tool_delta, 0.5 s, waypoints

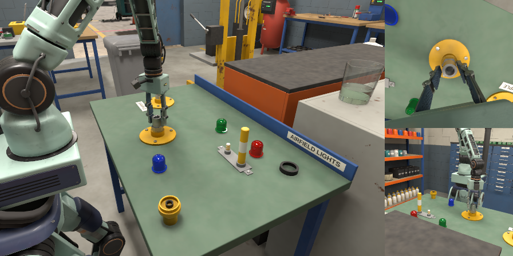R -138 457 886, 0 100 1, -88 0 47, 48. Base. Camera 1335, 0 49 87, 100 0 0

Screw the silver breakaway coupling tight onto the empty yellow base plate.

R500500499500500501458 B500500500
